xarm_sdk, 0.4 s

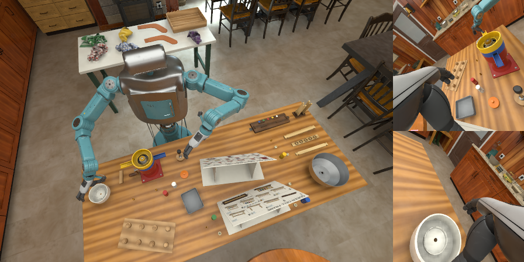R 599 -416 96, -1 0 -100, 71 -70 -1, 96, tips 15 -29 113, 21 123 113, 4 124 115. L 466 228 331, 1 -1 -100, -66 75 -1, 96, tips 15 27 114, 22 -121 114, 4 -121 116. Base. Camera 875 220 1233, -49 2 -87, 7 100 -2
right.set_servo_cartesian([598.7, -416.0, 95.5, -179.5, 0.2, 45.6])
right.set_gripper_position(850)
right.move_thumb(15.4, -29.3, 112.9)
right.move_index(21.1, 122.6, 113.1)
right.move_middle(4.1, 123.5, 114.7)
left.set_servo_cartesian([466.4, 227.5, 330.6, -179.4, 0.0, -138.8])
left.set_gripper_position(850)
left.move_thumb(15.1, 26.9, 114.2)
left.move_index(21.7, -121.3, 114.1)
left.move_middle(4.0, -121.4, 116.2)
base.move(0.0, 0.0, 0.0)

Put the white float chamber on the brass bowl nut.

right.set_servo_cartesian([603.8, -414.6, 90.7, -179.9, -0.1, 45.0])
right.move_thumb(15.6, -29.2, 113.0)
right.move_index(21.0, 123.3, 113.7)
right.move_middle(4.1, 123.7, 114.6)
left.set_servo_cartesian([466.5, 262.3, 337.7, -179.8, 0.0, -141.5])
left.move_thumb(15.3, 27.9, 113.7)
left.move_middle(4.0, -120.9, 115.8)
